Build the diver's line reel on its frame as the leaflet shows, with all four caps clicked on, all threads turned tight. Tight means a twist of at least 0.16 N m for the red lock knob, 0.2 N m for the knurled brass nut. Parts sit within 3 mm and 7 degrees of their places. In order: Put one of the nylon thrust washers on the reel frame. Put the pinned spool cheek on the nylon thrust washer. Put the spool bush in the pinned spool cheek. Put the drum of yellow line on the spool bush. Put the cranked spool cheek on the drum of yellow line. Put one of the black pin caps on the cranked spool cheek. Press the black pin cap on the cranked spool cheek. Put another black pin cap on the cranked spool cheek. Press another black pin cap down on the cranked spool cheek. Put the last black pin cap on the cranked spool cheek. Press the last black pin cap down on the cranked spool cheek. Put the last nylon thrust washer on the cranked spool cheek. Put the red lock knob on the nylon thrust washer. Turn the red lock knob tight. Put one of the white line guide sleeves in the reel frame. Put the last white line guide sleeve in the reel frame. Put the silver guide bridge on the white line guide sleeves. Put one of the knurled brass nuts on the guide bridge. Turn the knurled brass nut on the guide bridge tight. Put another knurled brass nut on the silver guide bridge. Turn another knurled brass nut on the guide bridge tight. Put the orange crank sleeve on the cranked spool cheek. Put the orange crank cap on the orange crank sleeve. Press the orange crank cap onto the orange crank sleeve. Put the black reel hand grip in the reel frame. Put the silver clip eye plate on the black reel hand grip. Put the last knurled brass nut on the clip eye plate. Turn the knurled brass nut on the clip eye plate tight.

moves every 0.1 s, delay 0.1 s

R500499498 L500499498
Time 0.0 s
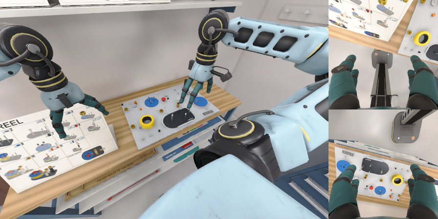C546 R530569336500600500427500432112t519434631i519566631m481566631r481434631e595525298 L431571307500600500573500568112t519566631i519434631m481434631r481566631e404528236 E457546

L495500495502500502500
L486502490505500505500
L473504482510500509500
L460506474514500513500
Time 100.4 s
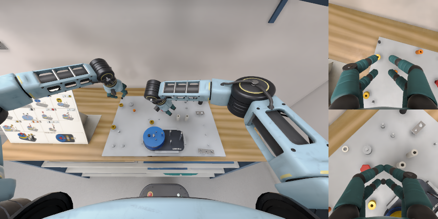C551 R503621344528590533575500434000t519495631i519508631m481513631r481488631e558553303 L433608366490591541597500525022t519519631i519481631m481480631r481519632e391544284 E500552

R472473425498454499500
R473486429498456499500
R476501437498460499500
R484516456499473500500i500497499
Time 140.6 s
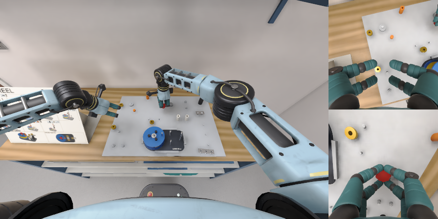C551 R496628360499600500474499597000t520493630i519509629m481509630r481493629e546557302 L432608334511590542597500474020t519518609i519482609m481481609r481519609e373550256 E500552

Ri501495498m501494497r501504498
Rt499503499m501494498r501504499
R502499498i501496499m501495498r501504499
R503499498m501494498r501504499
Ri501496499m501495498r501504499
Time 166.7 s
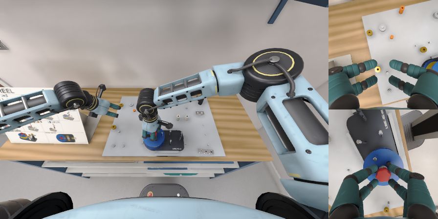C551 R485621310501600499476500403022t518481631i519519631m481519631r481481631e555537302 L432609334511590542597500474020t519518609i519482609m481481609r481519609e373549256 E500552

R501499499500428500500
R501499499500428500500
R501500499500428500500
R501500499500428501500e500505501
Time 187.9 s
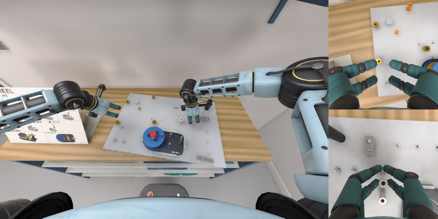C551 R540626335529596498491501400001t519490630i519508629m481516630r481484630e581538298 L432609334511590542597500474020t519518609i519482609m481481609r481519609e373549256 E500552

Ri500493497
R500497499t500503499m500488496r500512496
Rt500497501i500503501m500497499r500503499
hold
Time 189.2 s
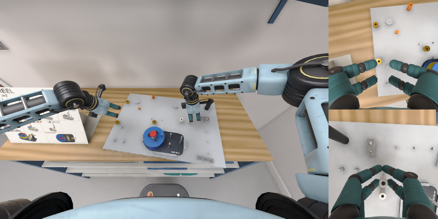C551 R540624334529596498491500400000t519490629i519506628m481516630r481485631e581537298 L432609334511590542597500474020t519518609i519482609m481481609r481519609e373549256 E500552

R462483468500506499500t500504498i500493497m500488496r500512496e479488504
R451479459500508499500t500505498
R445478455500509499500m500488496
R448482456499509499500t500499500i500501500m500494498r500506498
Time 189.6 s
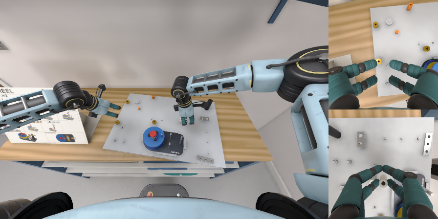C551 R525617323531595496484501401000t519492629i519505628m481515630r481485631e571533299 L432609334511590542597500474020t519518609i519482609m481481609r481519609e373549256 E500552

R459491465499507499500t500497501i500503501m500497499r500503499
R473499476
R487502488499502500500t500501500i500499500m500494498r500507498
R496502494t500504499i500494498m500488496r500512496
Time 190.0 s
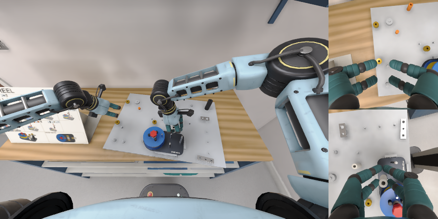C551 R512614313532595494477501403001t519490629i519507629m481516630r481484631e564532301 L432609334511590542597500474020t519518609i519482609m481481609r481519609e374549256 E500552

Rt500505498i500493497r500512495
hold
Rt500499500i500501500m500494498r500506498
Rt500497501i500504501m500497499r500503499
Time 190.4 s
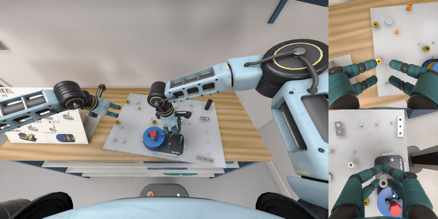C551 R511615311532595493476501403000t519492629i519505628m481515630r481485630e562532301 L432609334511590542597500474020t519518609i519482609m481481609r481519609e373549256 E500552

hold
R501499500500501501500t500501500i500499500m500493498r500507498
R502500500t500505499i500493498m500488496r500512496
R502502500t500505498i500492497m500488495r500512495
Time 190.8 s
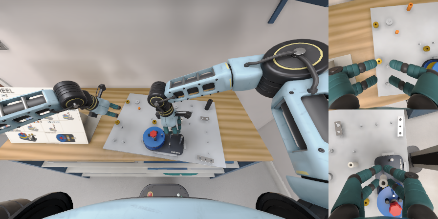C551 R511615311531595492476500403001t519490630i519507629m481516631r481485631e563532301 L432609334511590542597500474020t519518609i519482609m481481609r481519609e373549256 E500552

R501505499i500494497
R501506499t500499500i500501500m500494498r500506498
R501506499t500497501i500504501m500497499r500503499
R501506499
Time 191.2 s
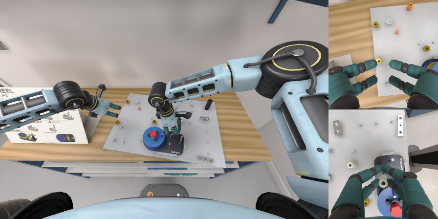C551 R511616312531595492475500403000t519492629i519505628m481515630r481485631e562533301 L432609334511590542597500474020t519518609i519482609m481481609r481519609e373549256 E500552

R501506499t500501500i500499500m500494498r500507498
R501506499t500505498i500494497m500488495r500512495
R501507499i500493497
R501507499
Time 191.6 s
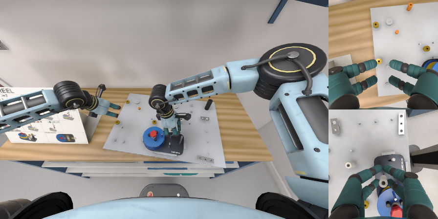C551 R511619312531595492475500403000t519491629i519506628m481515630r481485631e562534301 L432609334511590542597500474020t519518609i519482609m481481609r481519609e373549256 E500552

R501506499t500499500i500501500m500494498r500506498
R501506499t500497501i500503501m500497499r500503499
R501506499
R501506499t500501500i500499500m500493498r500507498
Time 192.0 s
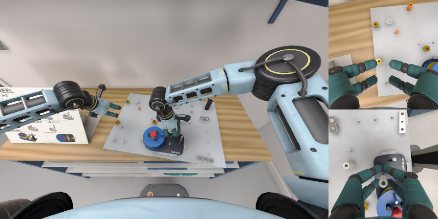C551 R511621312531595492475500403000t519490629i519506628m481516630r481485631e562536302 L432609334511590542597500474020t519518609i519482609m481481609r481519609e373549256 E500552

R501506499t500504499i500494498m500488496r500512496
R501507499t500505498i500493497r500512495
R501507499
R501506499t500499500i500501500m500494498r500505498
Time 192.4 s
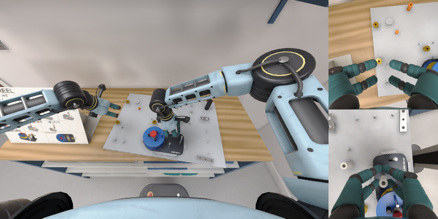C551 R511624312531595492475500403000t519492629i519505628m481515630r481485630e561538302 L432609334511590542597500474020t519518609i519482609m481481609r481519609e373549256 E500552

R501506499t500497501i500504501m500497499r500503499
R501506499
R501506499t500501500i500499500m500493498r500506498
R501506499t500505499i500493498m500488496r500511496
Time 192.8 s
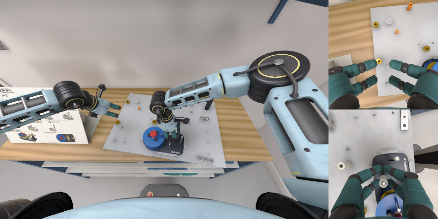C551 R511626312531595492475500403002t519490630i519508629m481516631r481485630e560539302 L432609334511590542597500474020t519518609i519482609m481481609r481519609e373549256 E500552

R501507499t500505498i500493497r500512495
R501507499m500488496
R501506499t500499500i500501500m500494498r500506498
Rt500497501i500504501m500497499r500503499
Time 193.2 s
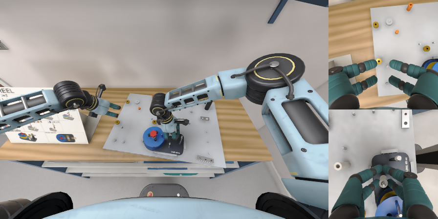C551 R511629312531595492475500403000t519492629i519505628m481515630r481485630e560540303 L432609334511590542597500474020t519518609i519482609m481481609r481519609e373549256 E500552

hold
Rt500501500i500499500m500493498r500506498
Rt500504498i500493498m500488496r500511496
Rt500505498i500492497r500512495
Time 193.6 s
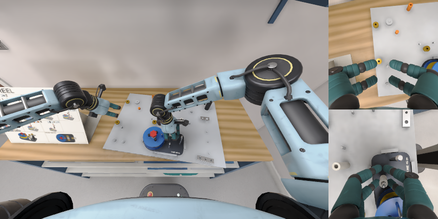C551 R511629312531595492475500403000t519491629i519506628m481515631r481485630e560540303 L432609334511590542597500474020t519518609i519482609m481481609r481519609e373549256 E500552

Ri500494498r500512496
Rt500502499i500496498r500511496
Rt500498500i500502500m500494498r500506498
Rt500491502i500511502m500501500r500498500
Rt500488502i500516503m500505501r500494501
Rm500506501r500494501
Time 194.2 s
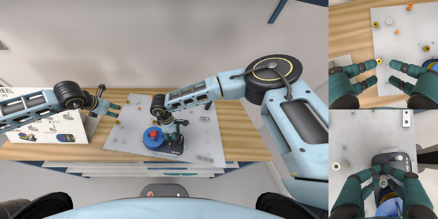C551 R511629312531595492475500403006t519487630i519509629m481516631r481484631e560540303 L432609334511590542597500474020t519518609i519482609m481481609r481519609e373549256 E500552

hold
Rm500503500
Rm500501500r500499500
R501496499i500501500
R501484499
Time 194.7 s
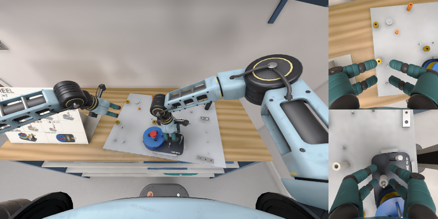C551 R511629312531595492475500403025t519479631i519520631m481521631r481479631e560540303 L432609334511590542597500474020t519518609i519482609m481481609r481519609e373549256 E500552

R501467499
R502447500
R507442507500499500500t500499500i500501500m500501500r500499500
R520465526500495500500
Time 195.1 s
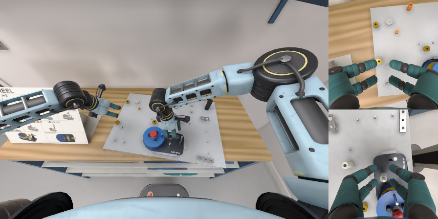C551 R511619312531595493475500403025t519479631i519521631m481521631r481479631e562535301 L432609334511590542597500474020t519518609i519482609m481481609r481519609e373549256 E500552

R531497545500492501500i500501500
R537525555500490501500
R536536552500491501500
R529534540501492501500
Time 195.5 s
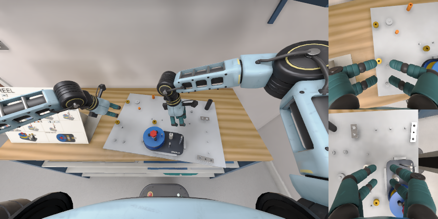C551 R519614325530595495483500402027t519478631i519522631m481522631r481478631e569534301 L432609334511590542597500474020t519518609i519482609m481481609r481519609e373549256 E500552

R520524527501494501500
R511513513
hold
hold
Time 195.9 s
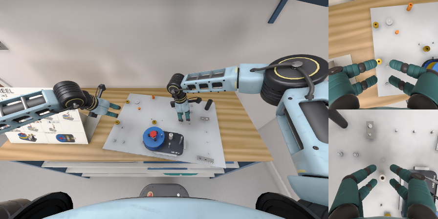C551 R527624337529596496490499400027t519478631i519522631m481522631r481478631e571540301 L432609334511590542597500474020t519518609i519482609m481481609r481519609e373549256 E500552

hold
R500507499501500500500e495500501
R500515499e493504502
R500519498e493510503
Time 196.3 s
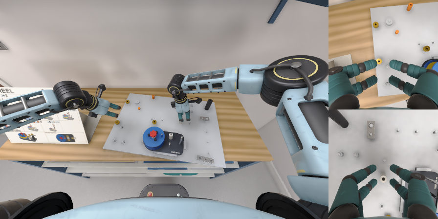C551 R527625337529596497491500400027t519478631i519522631m481522631r481478631e570540301 L432609334511590542597500474020t519518609i519482609m481481609r481519609e373549256 E500552

R501517498e496510502
R501511499501500500500
R501505499
hold
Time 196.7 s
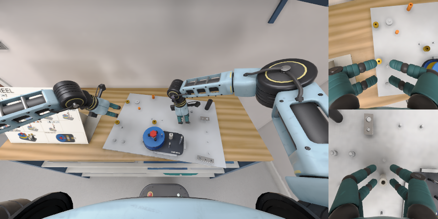C551 R527630337529596498490500400027t519478631i519522631m481522631r481478631e569542302 L432608334511590542597500474020t519518609i519482609m481481609r481519609e373549256 E500552

Rt500506500i500494500m500493500r500507500
Rt500503500i500498500m500497499r500503499
Rt500504499i500493498m500492498r500508498
Rt500505500i500495500m500494500r500505500
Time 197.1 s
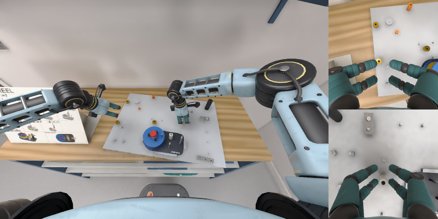C551 R527631337529596498491501400021t519482631i519519631m481519631r481482631e569542302 L432608334511590542597500474020t519518609i519482609m481481609r481519609e373549256 E500552

Rm500496500
Ri500497501m500501501r500498501
Rt500503501i500496501m500502500r500498500
Rt500502499i500497499m500494498r500506498
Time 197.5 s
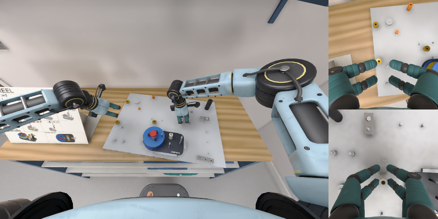C551 R527631337529596498490501400011t519487631i519514631m481517632r481483632e569542302 L432608334511590542597500474020t519518609i519482609m481481609r481519609e373549256 E500552

Rt500506498i500491497m500487496r500514496
Rt500508496i500488494m500482494r500518494
Rm500484494r500516494
Ri500494497
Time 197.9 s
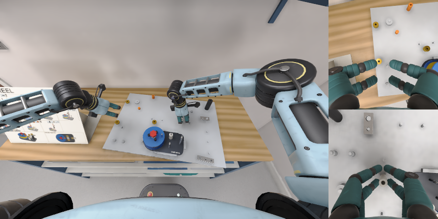C551 R527631337529596498490501400000t519492629i519507629m481515631r481485631e569542302 L432608334511590542597500474020t519518609i519482609m481481609r481519609e373549256 E500552

R501498499t500497501i500504501m500493498r500507498
R501493499
R501486499t500498501
R501481499t500502500i500497500m500488496r500512496
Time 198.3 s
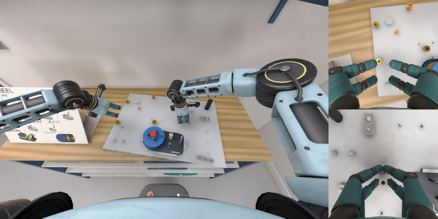C551 R527629337529596498490501400001t519491629i519508629m481515632r481484632e569541302 L432608334511590542597500474020t519518609i519482609m481481609r481519609e373549256 E500552

R501480498t500505498i500492497m500484494r500516494
R501485499t500505498
hold
Rt500498501i500504502m500493498r500507498
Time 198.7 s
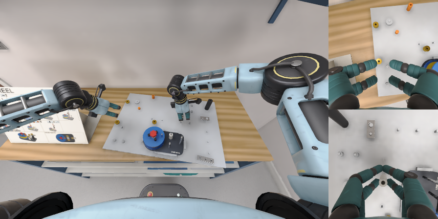C551 R527624337529596498490501400000t519493629i519505628m481515631r481485632e570539301 L432608334511590542597500474020t519518609i519482609m481481609r481519609e373549256 E500552

hold
Rt500498501i500503501
R501498498t500502499i500497498m500488495r500512495
R499490495t500505497i500492496m500484493r500516493
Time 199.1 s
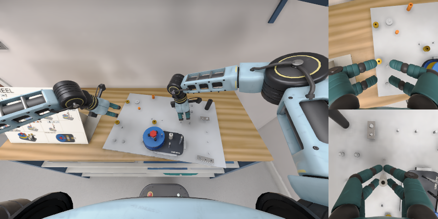C551 R527623337529596498490501400001t519491630i519508630m481515632r481484632e570539301 L432608334511590542597500474020t519518609i519482609m481481609r481519609e373549256 E500552

R496481489t500505498
R488476473t500503499i500495498m500485494
R480476456500499501500t500497502i500503502m500494498r500507498
R473480442t500497501
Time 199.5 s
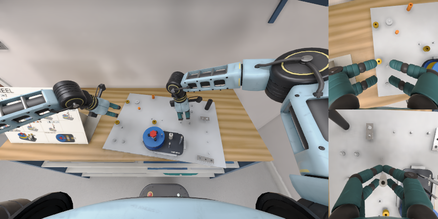C551 R525618333529596498491501400000t519493629i519506628m481515631r481485631e571535300 L432608334511590542597500474020t519518609i519482609m481481609r481519609e373549256 E500552

R470486435499499502500i500503501m500493498
R471492436t500502499i500497499m500488496r500512496
R473496441t500505498i500493497m500484494r500516494
R480502454499500501500t500505498i500493497
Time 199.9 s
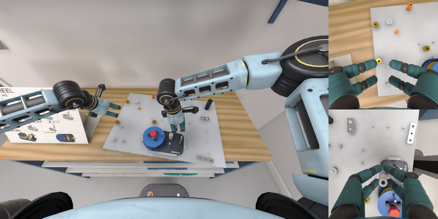C551 R515613312528596500492502400001t519491630i519508629m481515632r481484632e569530299 L432608334511590542597500474020t519518609i519482609m481481609r481519609e373549256 E500552

R486507469m500485494
R494507483t500498501i500503501m500494498r500507498
hold
Rt500498501i500503501
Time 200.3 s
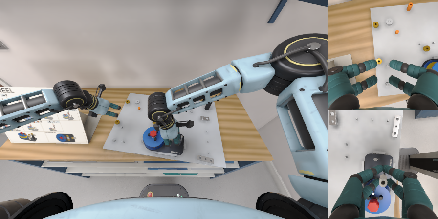C551 R509614299527596499492501400000t519492629i519507629m481515632r481484632e564530300 L432608334511590542597500474020t519518609i519482609m481481609r481519609e374549256 E500552

Rt500502499i500497499m500489496r500512495
R500500499t500505498i500493497m500485494r500516494
hold
Rr500515494
